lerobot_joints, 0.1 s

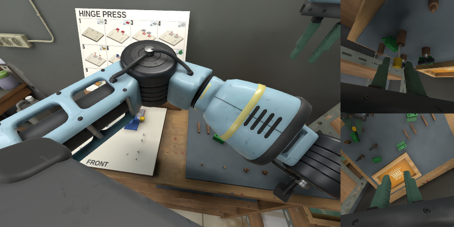R joints 147 16 -95 55 -69 107 -131, 599 -142 295, -1 0 -100, 13 99 0, 25. L joints 127 -12 -100 91 -127 59 -106, 460 -253 86, 50 -49 -71, 70 71 0, 28. Torso joints 374. Base. Head 23 48. Camera 198 31 424, 62 26 -74, 39 -92 0
{"right_j1.pos": 146.6, "right_j2.pos": 15.6, "right_j3.pos": -94.8, "right_j4.pos": 54.9, "right_j5.pos": -69.5, "right_j6.pos": 107.3, "right_j7.pos": -131.0, "right_grip.pos": 23, "left_j1.pos": 126.5, "left_j2.pos": -12.4, "left_j3.pos": -99.7, "left_j4.pos": 90.6, "left_j5.pos": -126.7, "left_j6.pos": 59.3, "left_j7.pos": -106.4, "left_grip.pos": 25, "t1.pos": 374.4, "forward.pos": 0.0, "left.pos": 0.0, "turn_left.pos": 0.0, "pan.pos": 22.9, "tilt.pos": 48.0}

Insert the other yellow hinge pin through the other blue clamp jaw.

{"right_j1.pos": 146.6, "right_j2.pos": 15.6, "right_j3.pos": -94.8, "right_j4.pos": 54.9, "right_j5.pos": -69.5, "right_j6.pos": 107.3, "right_j7.pos": -131.0, "right_grip.pos": 23, "left_j1.pos": 126.5, "left_j2.pos": -12.5, "left_j3.pos": -99.7, "left_j4.pos": 90.6, "left_j5.pos": -126.7, "left_j6.pos": 59.4, "left_j7.pos": -106.3, "left_grip.pos": 0, "t1.pos": 374.4, "forward.pos": -0.1, "left.pos": 0.2, "turn_left.pos": 0.0, "pan.pos": 22.9, "tilt.pos": 48.0}
